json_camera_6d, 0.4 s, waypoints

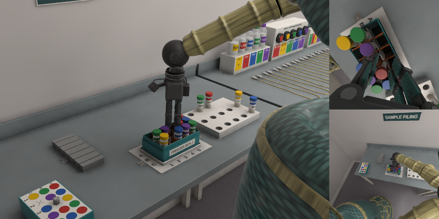R 28 34 1206, -3 90 43, 4 -43 90, 34. Base. Camera 669, 3 -90 -44
{"arm": {"position": [0.028, 0.034, 1.206], "rotation": [-0.999, -0.041, 0.020, 0.036, -0.434, 0.900], "gripper": 0.034}, "base": [0.000, 0.000, 0.000]}

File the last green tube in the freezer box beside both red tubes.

{"arm": {"position": [0.044, -0.012, 1.224], "rotation": [-0.999, -0.038, 0.025, 0.039, -0.441, 0.897], "gripper": 0.038}, "base": [0.000, 0.000, 0.000]}
